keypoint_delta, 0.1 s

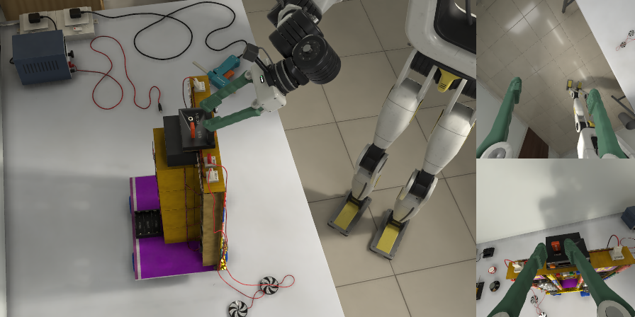R -4 997 745, -81 57 -13, -15 0 99, 34. L 809 792 445, -2 100 -4, -85 0 53, 124. Camera 1580, 5 84 54, 100 -5 0

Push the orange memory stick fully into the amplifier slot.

R495505498500500501500500501 L500500500
